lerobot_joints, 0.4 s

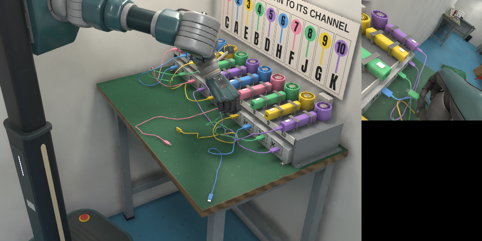R joints 84 80 -119 114 -134 88 -25, 374 -461 117, 14 -5 -99, -25 -97 1, 0, tips 17 39 107, 19 52 108, 6 46 62, -10 43 56, -22 42 51. Torso joints 797. Base. Camera -665 -1125 892, 64 54 -55, 65 -76 0
{"j1.pos": 83.7, "j2.pos": 80.1, "j3.pos": -118.8, "j4.pos": 113.9, "j5.pos": -134.4, "j6.pos": 87.7, "j7.pos": -25.4, "grip.pos": 0, "thumb_x.pos": 17.5, "thumb_y.pos": 39.2, "thumb_z.pos": 107.1, "index_x.pos": 18.9, "index_y.pos": 52.5, "index_z.pos": 108.4, "middle_x.pos": 6.4, "middle_y.pos": 45.7, "middle_z.pos": 62.5, "ring_x.pos": -10.1, "ring_y.pos": 43.2, "ring_z.pos": 55.5, "little_x.pos": -21.7, "little_y.pos": 42.0, "little_z.pos": 51.0, "t1.pos": 796.5, "forward.pos": 0.0, "left.pos": 0.0, "turn_left.pos": 0.0}

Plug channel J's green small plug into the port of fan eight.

{"j1.pos": 83.7, "j2.pos": 79.4, "j3.pos": -118.7, "j4.pos": 112.7, "j5.pos": -133.7, "j6.pos": 87.6, "j7.pos": -26.4, "grip.pos": 0, "thumb_x.pos": 18.8, "thumb_y.pos": 49.2, "thumb_z.pos": 101.0, "index_x.pos": 21.2, "index_y.pos": 42.4, "index_z.pos": 102.1, "middle_x.pos": 6.4, "middle_y.pos": 45.7, "middle_z.pos": 62.6, "ring_x.pos": -10.7, "ring_y.pos": 43.0, "ring_z.pos": 55.4, "little_x.pos": -21.3, "little_y.pos": 42.0, "little_z.pos": 51.2, "t1.pos": 796.5, "forward.pos": 0.2, "left.pos": -0.1, "turn_left.pos": 0.0}
